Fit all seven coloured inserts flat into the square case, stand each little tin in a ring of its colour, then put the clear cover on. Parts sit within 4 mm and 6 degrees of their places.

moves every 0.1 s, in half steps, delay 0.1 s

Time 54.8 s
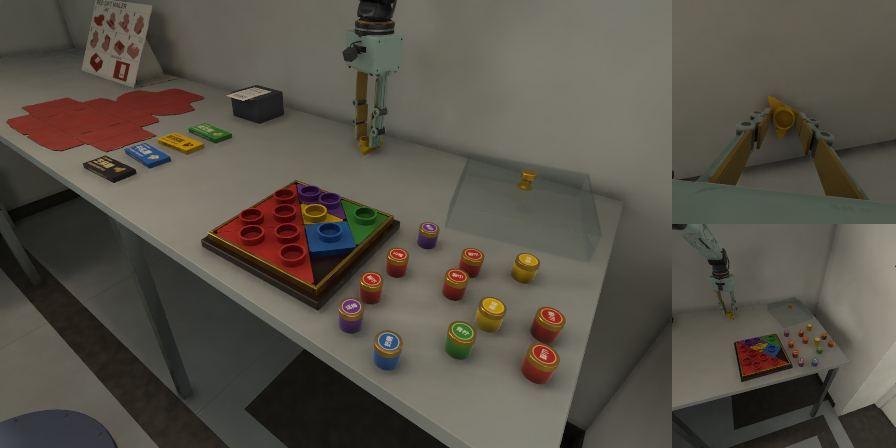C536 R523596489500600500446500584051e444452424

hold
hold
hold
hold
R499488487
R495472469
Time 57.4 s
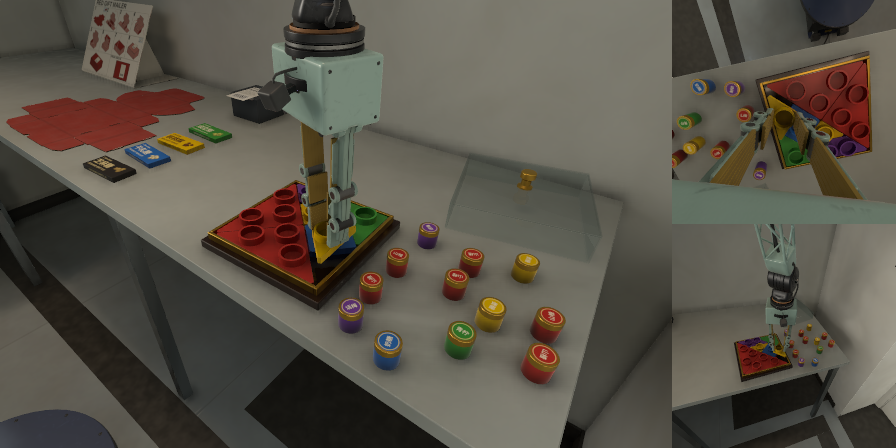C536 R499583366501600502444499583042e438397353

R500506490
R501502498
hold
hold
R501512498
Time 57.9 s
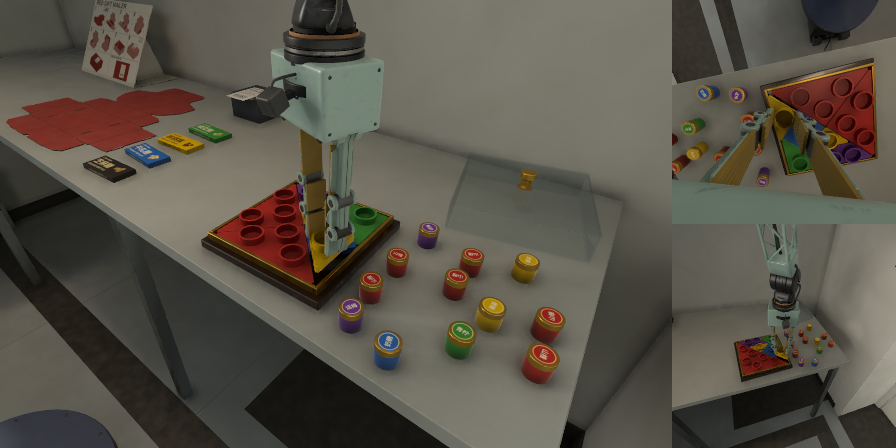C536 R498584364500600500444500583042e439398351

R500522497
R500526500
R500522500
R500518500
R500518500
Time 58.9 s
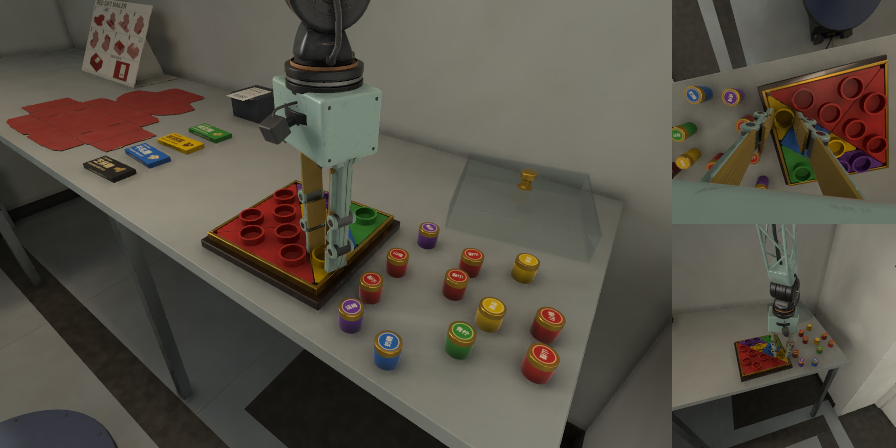C536 R498591364500600500444500583042e443403352

R500500500
hold
hold
hold
R500500500500500500510
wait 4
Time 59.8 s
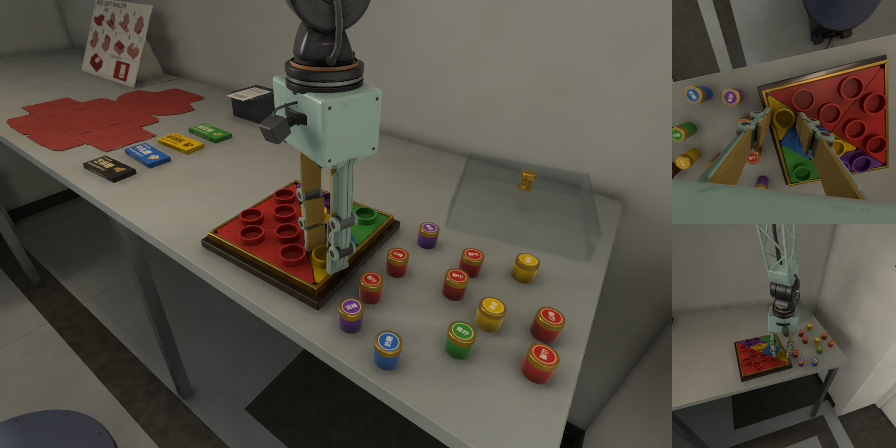C536 R498591364500600500444500583052e443403352

hold
R500488500500500500490
R500476500
R501470498
R508476496
R531486488
R556496477
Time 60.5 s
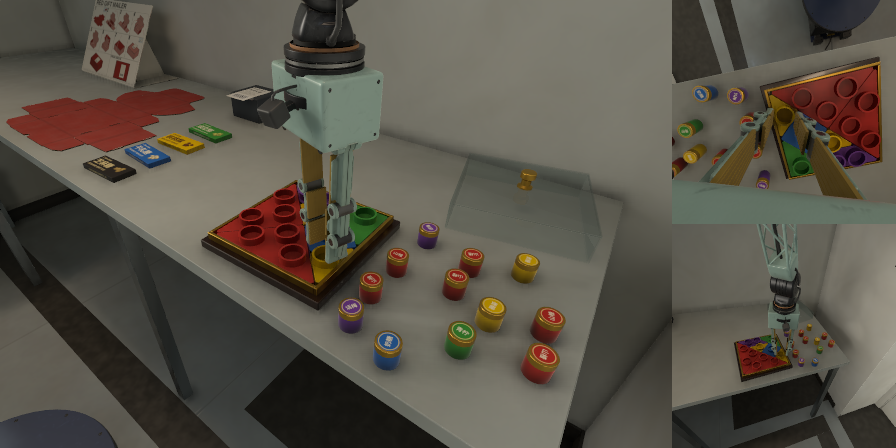C536 R499586363501600500444500583042e440399351

R589502463
R612502455
R624500449500502500500
R626502448
R625500447501502496500
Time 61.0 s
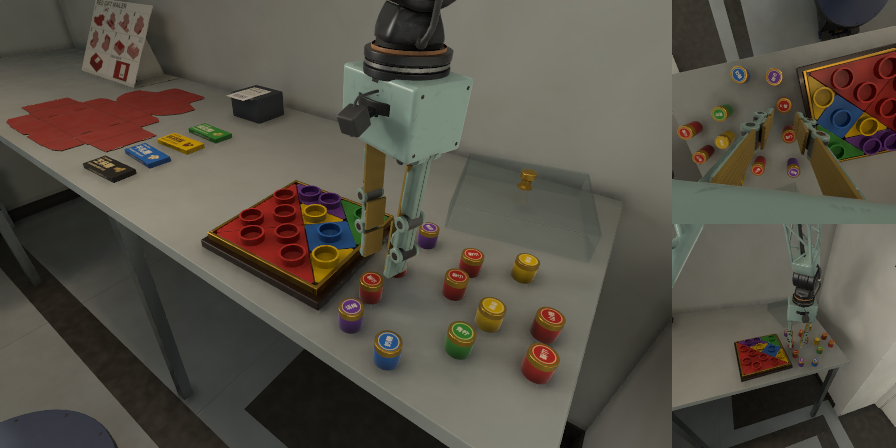C536 R522585353498600500444499583042e450409344

R621504449499502494500
R606506456
R586510466
R555510478
R528508488
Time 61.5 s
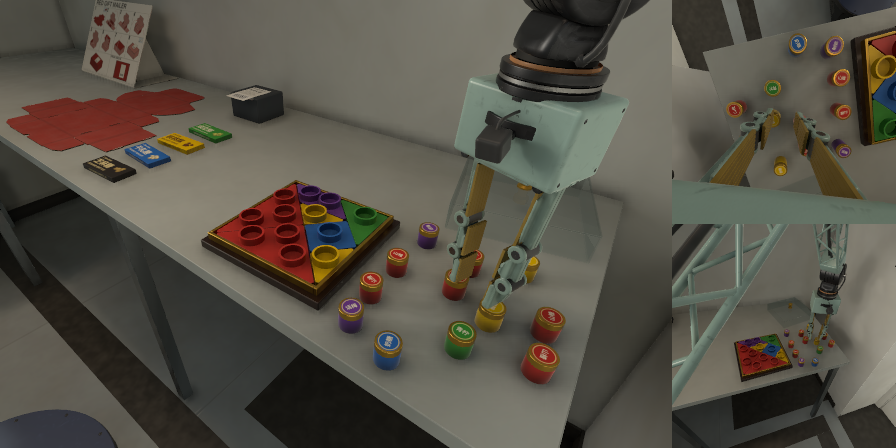C536 R551586341497600501445498584042e463425336

hold
R501502498
hold
hold
R503518500
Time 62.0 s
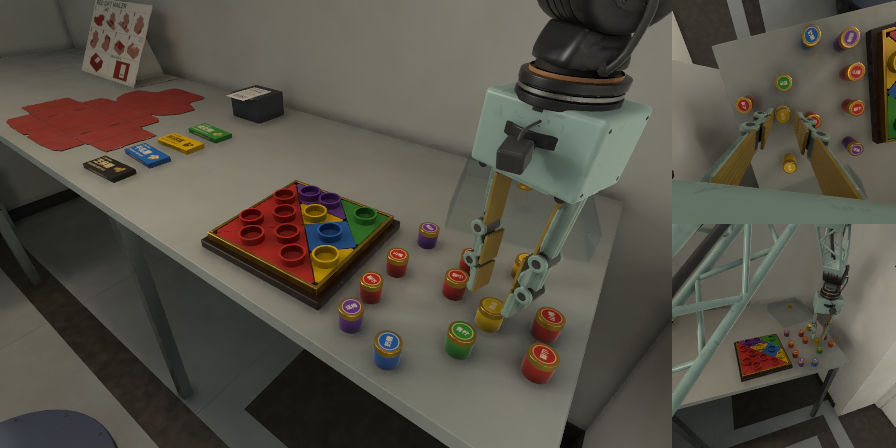C536 R555587340500600500445500584042e464427335

R504534498
R504542498500502500500
R503528500
R500514500
hold
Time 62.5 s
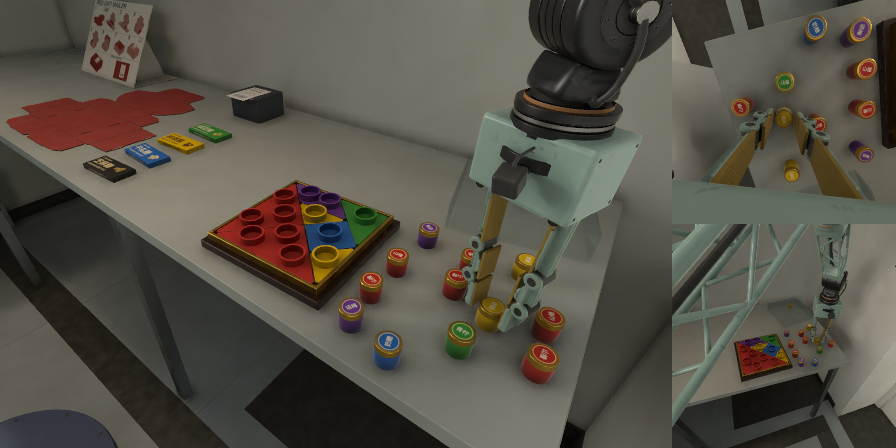C536 R555594339500600500446500584042e467431335

hold
hold
R500500500500500500486
hold
hold
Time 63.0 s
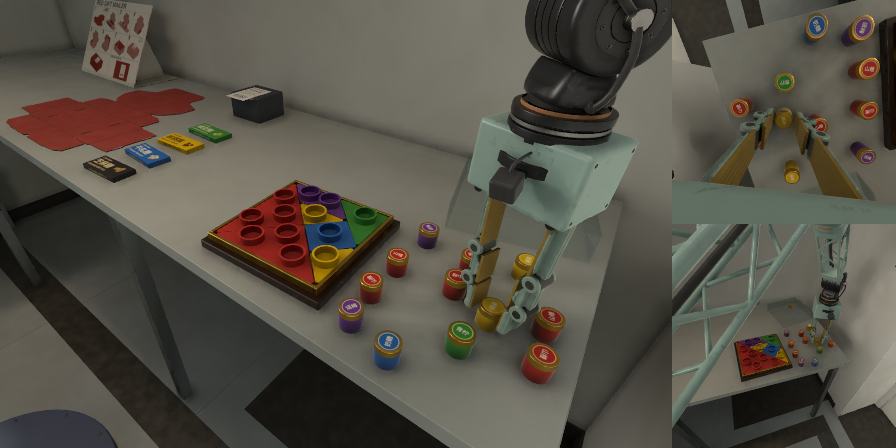C536 R555594339500600500446500584041e467431335

hold
hold
R500500500500500500494
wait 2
R499488502
R492472504
R468448514
R440436525
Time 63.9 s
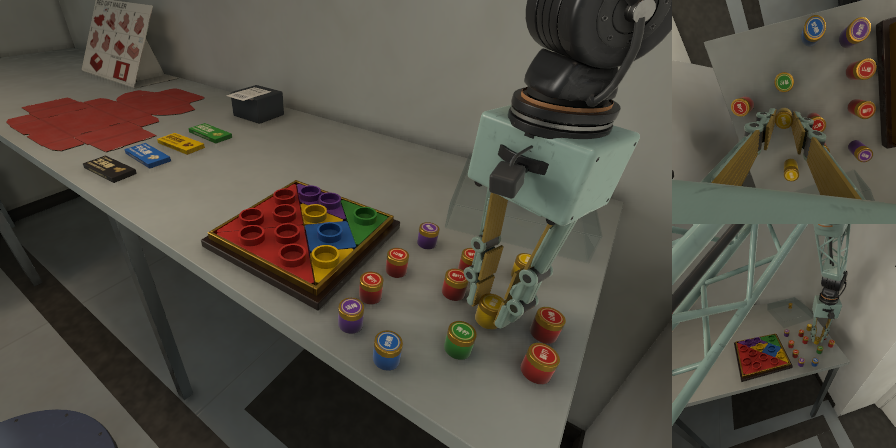C536 R555592340500600500446500584033e466429335

R407442539
R386464548
R375486553
R374494552
R374500552
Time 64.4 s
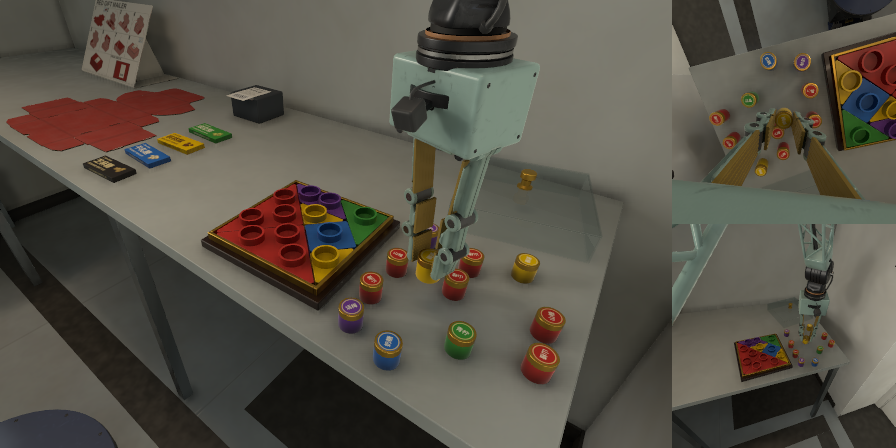C536 R531581350503600500446502584033e450408342

R378502550
R394506544
R415510535
R446512523
R473508513
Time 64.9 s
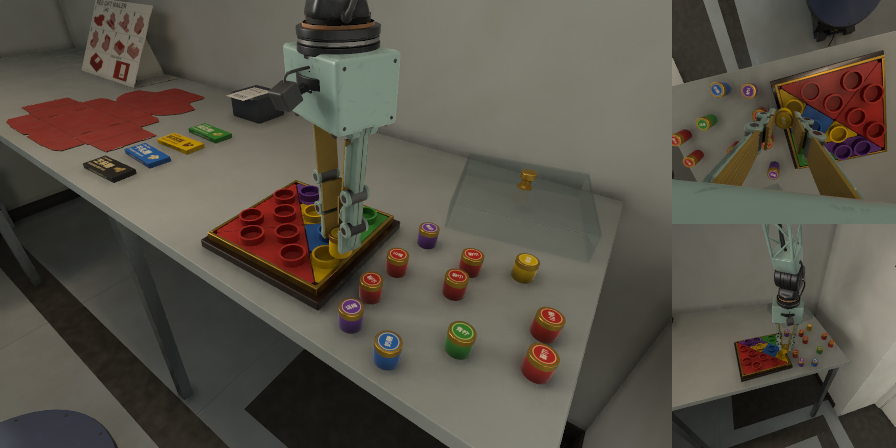C536 R502581362503600499446502584033e438397350

R492504504
hold
hold
hold
R500506500
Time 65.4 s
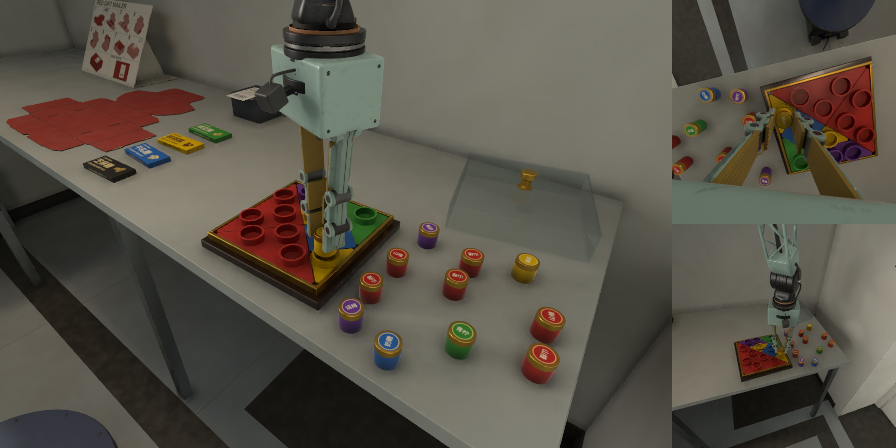C536 R498582364500600500446500584033e438397351

R500510500
R500514500
R500514500
R500518500
R500516500
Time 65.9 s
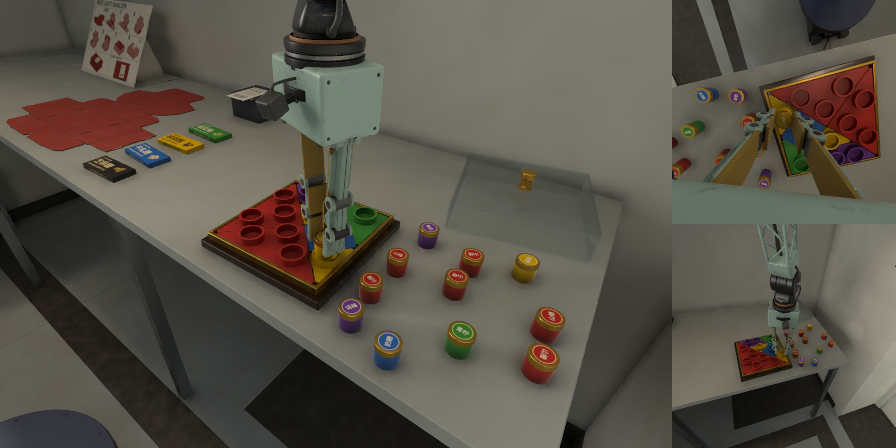C536 R498585364500600500446500584033e440399351

R500510500
hold
hold
R500502500500500500510
R500502500500500500509
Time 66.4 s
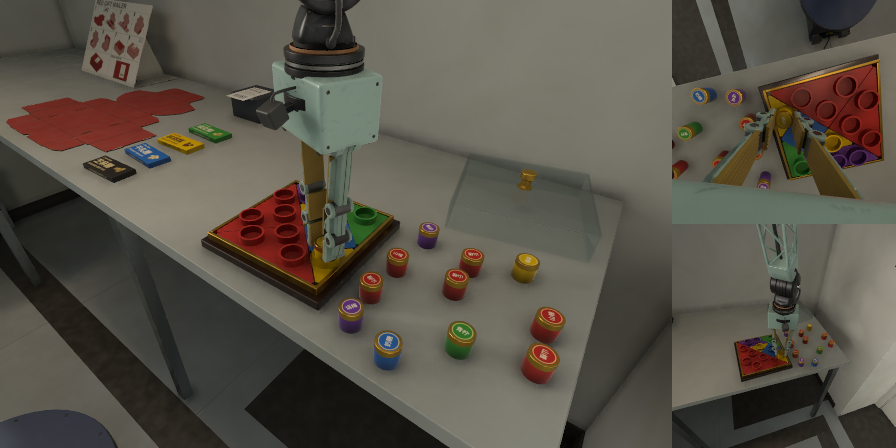C536 R498587364500600500446500584033e441400352

hold
hold
hold
hold
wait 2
R500486500
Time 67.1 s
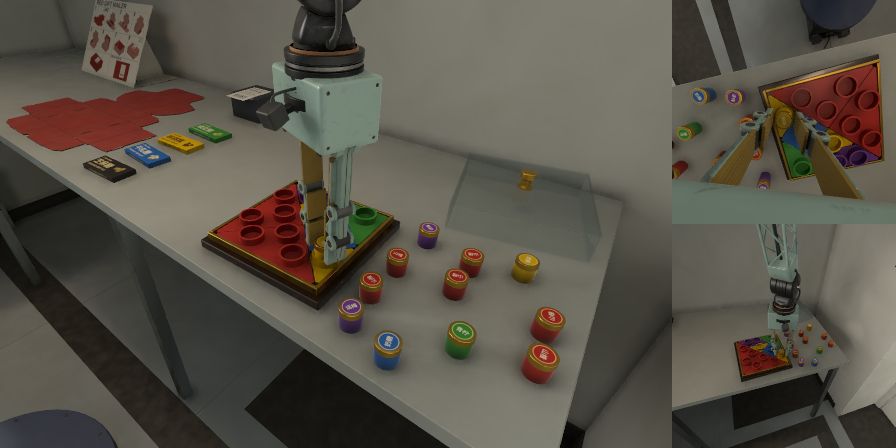C536 R498587364500600500446500584042e441400352

R501472498
R502462497
R507468493
R530480479
R553492464
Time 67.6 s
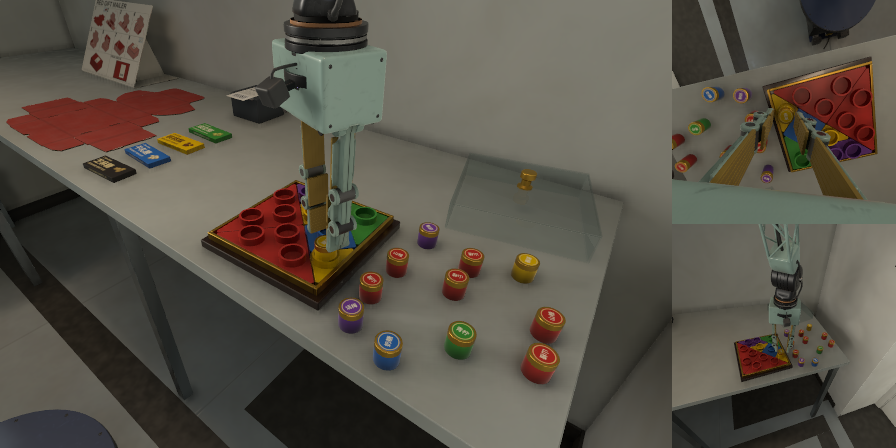C536 R500580362501600500446500584042e437396350

R568506453
R567514452
R547528465
R527538480
R509532494
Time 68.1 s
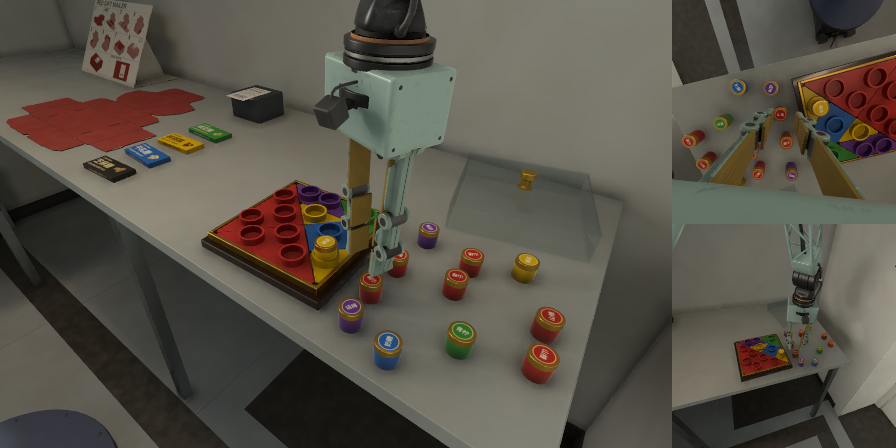C536 R515585352499600501446499584042e447405343

R503518500
R499506502
hold
R500502500
hold
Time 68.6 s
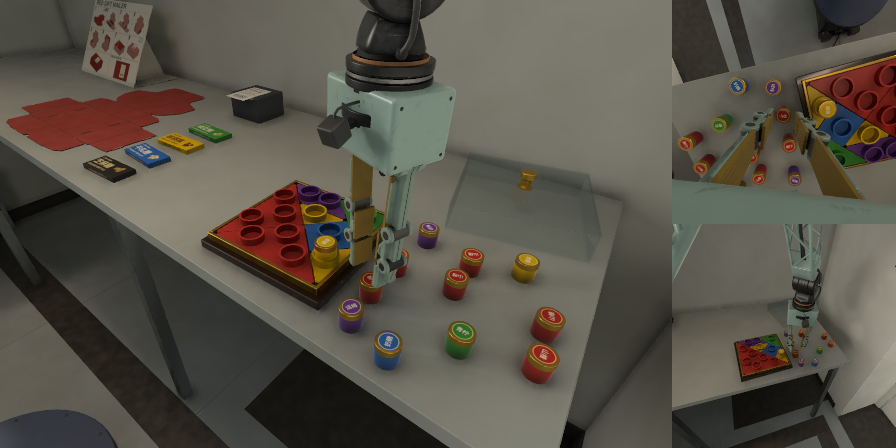C536 R515587352500600500446500584042e448406343

R500504500
R501518498
R501534498
R501540498
R500530500
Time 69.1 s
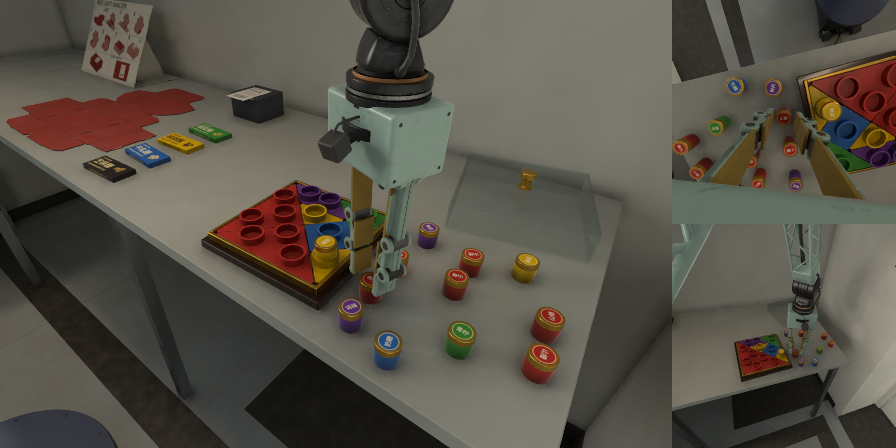C536 R515592351500600500446500584042e450408343

R500514500
hold
hold
hold
hold
R500500500500500500486
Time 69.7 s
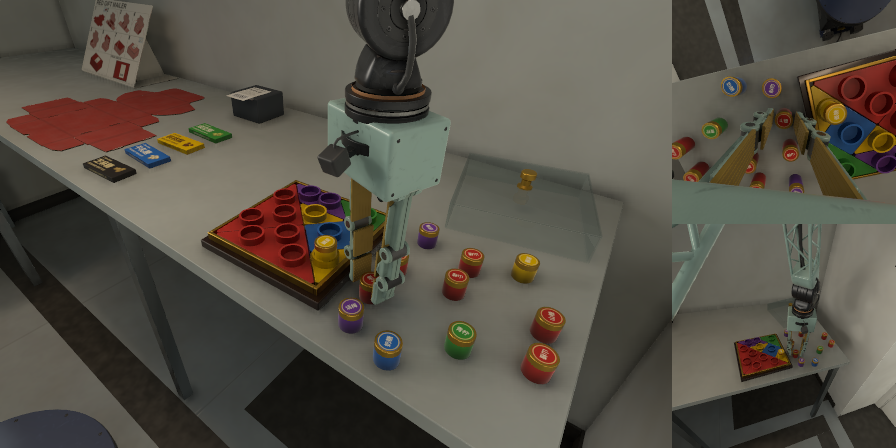C536 R515595352500600500446500584042e452411344

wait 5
R500500500500500500494
hold
hold
R500490500
R498476499
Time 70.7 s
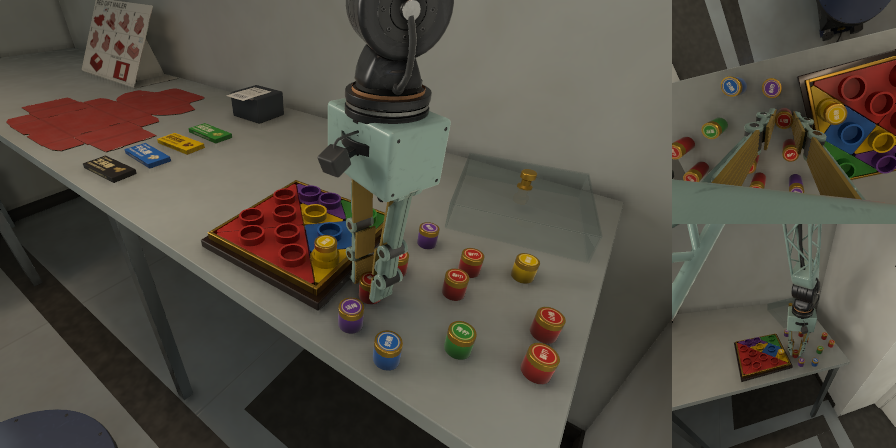C536 R515595351500600500446500584033e452411344

R497448500
R493428503
R472422512
R446434523
R414460537
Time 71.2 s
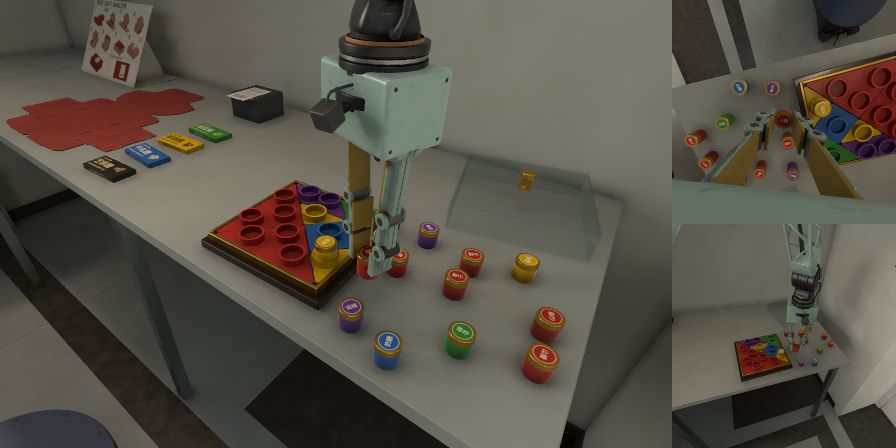C536 R513581352501600500446500584033e443401343

R394480544
R397500544
R413510536
R444528523
R472540512
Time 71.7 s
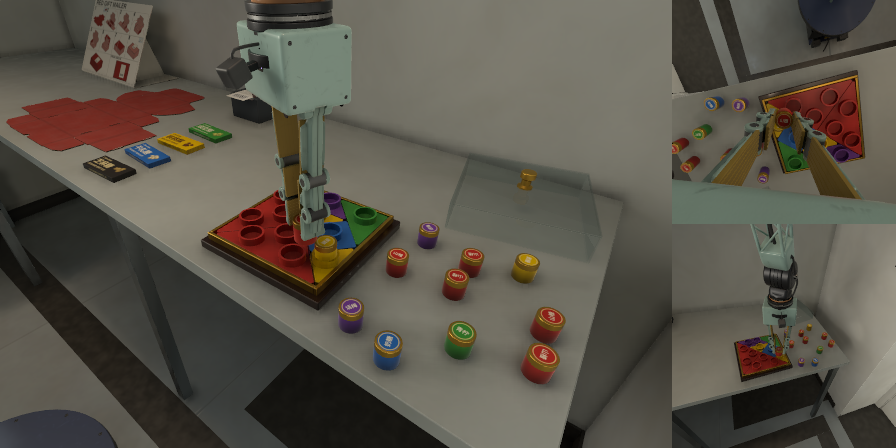C536 R487577363502600499446502584033e430390351

R492534504
R497520500
R498506499
hold
hold
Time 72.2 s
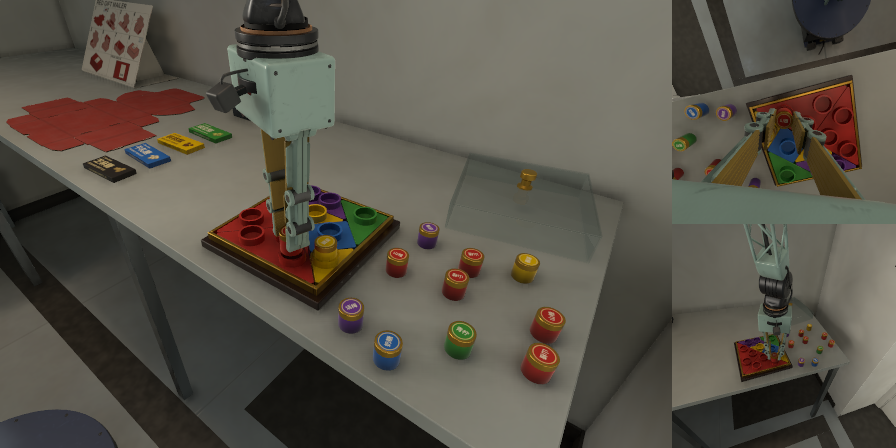C536 R485583364500600500446500584033e433393352

hold
R500504500
R500508500
R502514501
R500516500
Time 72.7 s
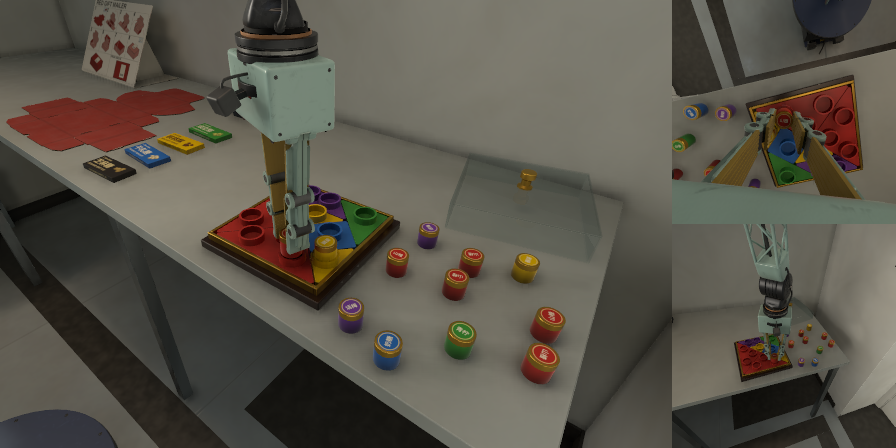C536 R485584364500600500446500584033e434393352

R500516500
R500514500
R500508500
R500504500
hold
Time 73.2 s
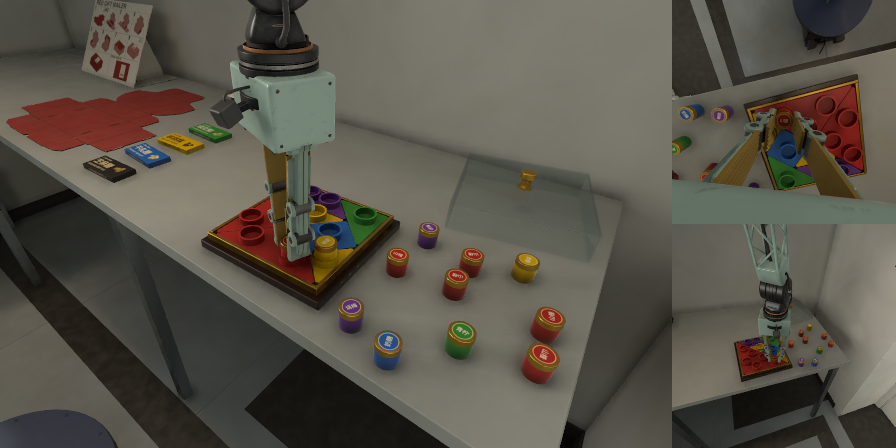C536 R486587364500600500446500584033e436396353

hold
R500502500500500500510
R500502500500500500509
hold
hold
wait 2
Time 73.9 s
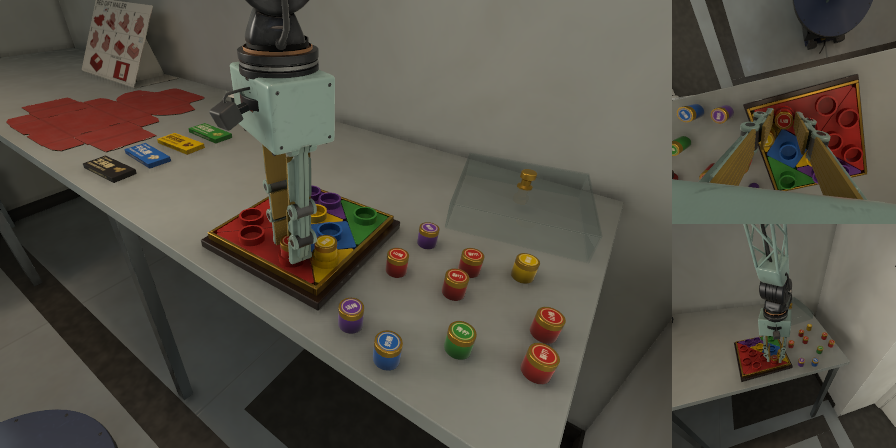C536 R485587364500600500446500584042e436396353

R500484500
R500470500
R500462500
R500468500
R504478495
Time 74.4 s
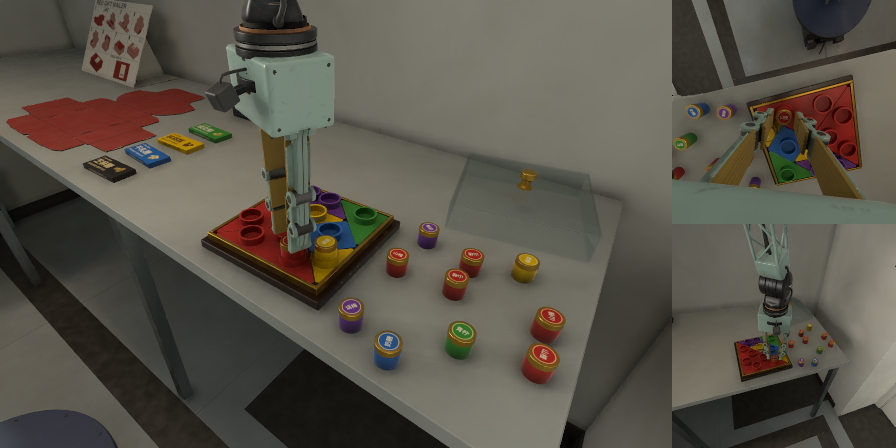C536 R486582364501600500446500584042e433393352

R512492487
R535502461
R555502434
R574498411
R583500402
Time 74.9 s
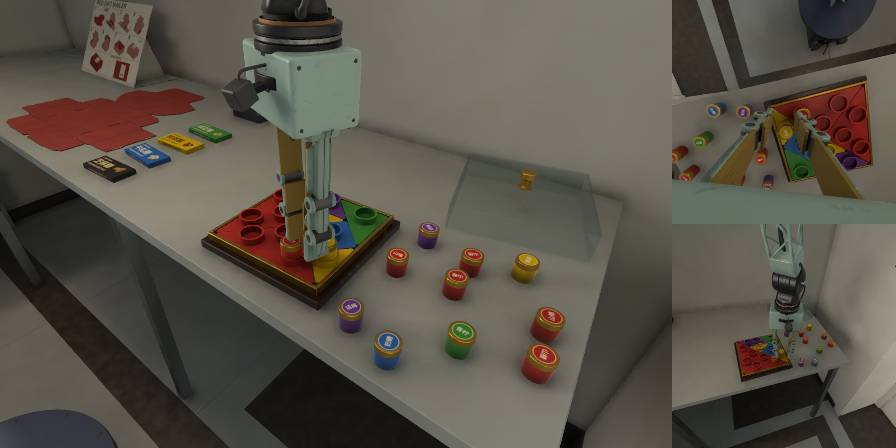C536 R494580354500600500446500584042e434393346

R587506397
R584514398
R574526411
R559536429
R537534455
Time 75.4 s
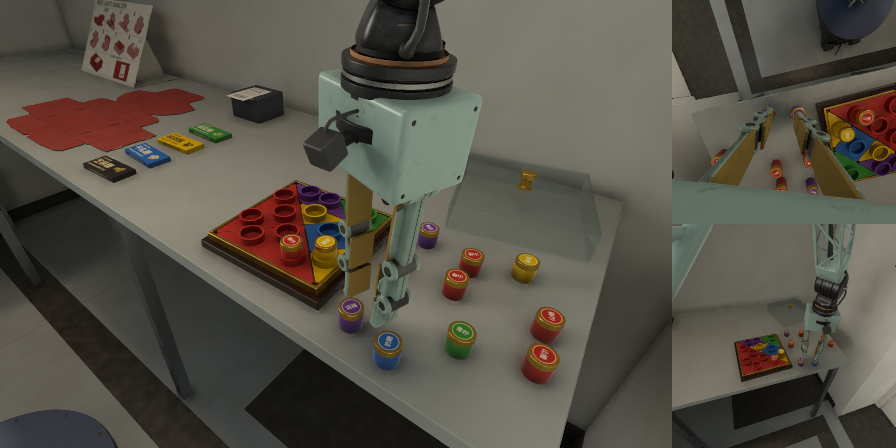C536 R514583329498600502446498584042e445402329

R519520477
R505506494
hold
hold
R500500500
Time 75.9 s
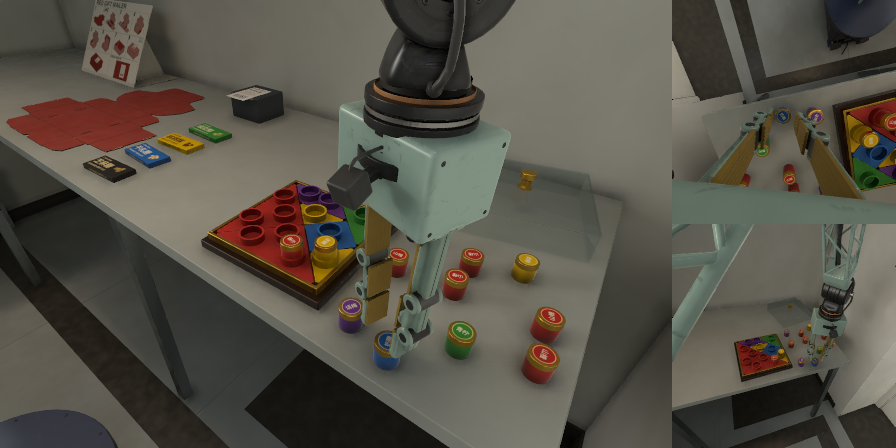C536 R518587325500600500446499584042e449407325

R503504500
R503518500
R503534500
R503538500
R503530500
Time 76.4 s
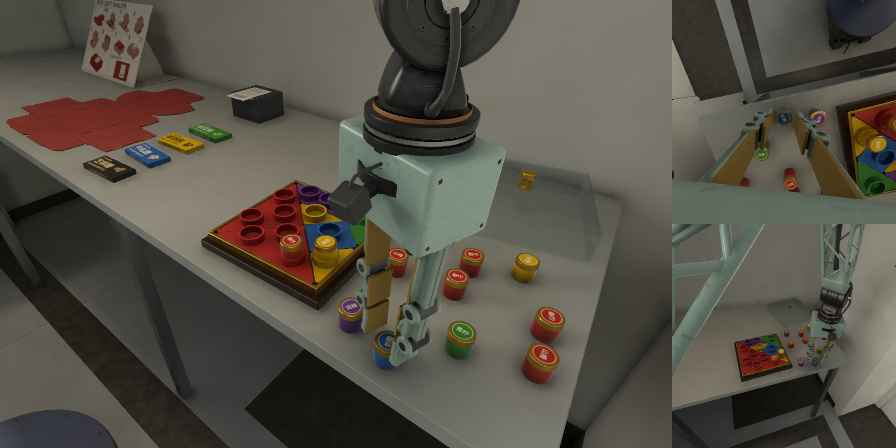C536 R519592324500600500446500584042e451409326

R500516500
hold
hold
hold
R500500500500500500486
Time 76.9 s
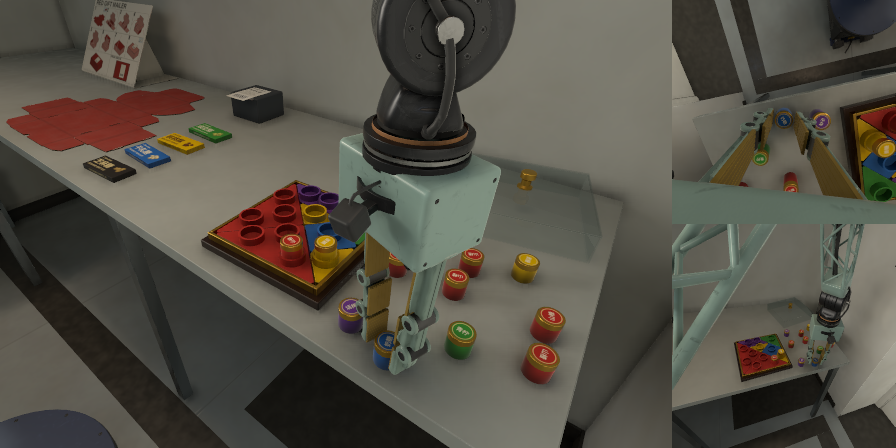C536 R519595324500600500446500584042e454411326

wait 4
R500500500500500500494
hold
hold
R500490500
R500476500
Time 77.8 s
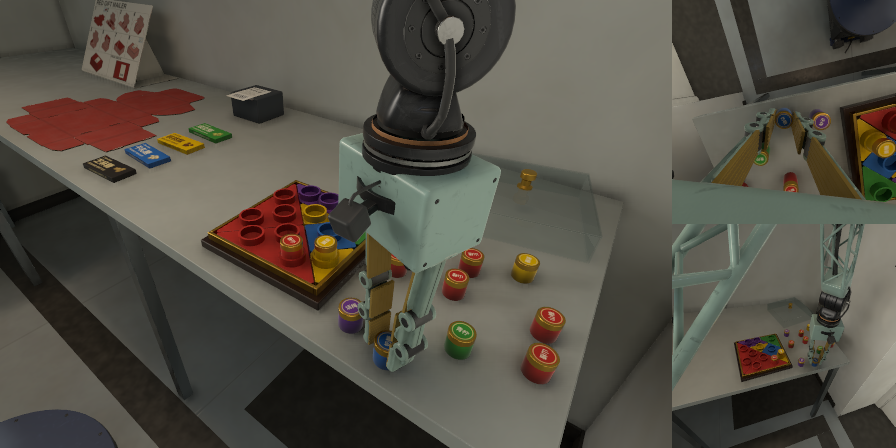C536 R519594324500600500446500584033e454411326

R498448506
R493428517
R482422549
R471434581
R462460608
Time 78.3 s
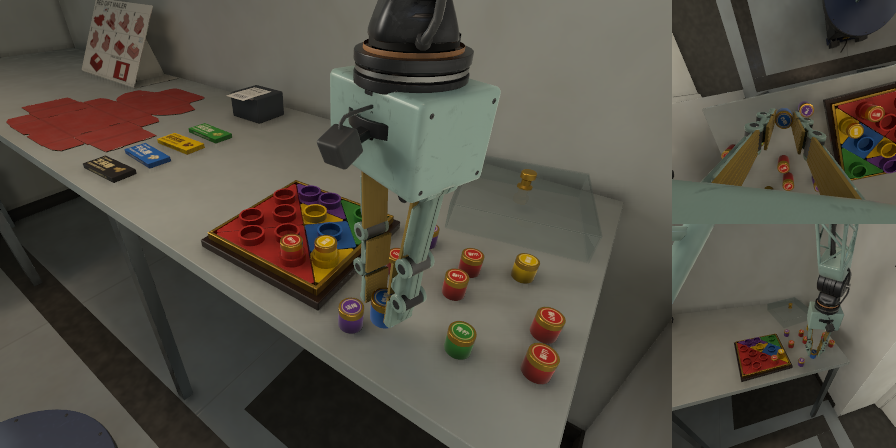C536 R516579331501600500446501584033e445402329

R457480622
R456494629
R456500629
R457506622
R459516611
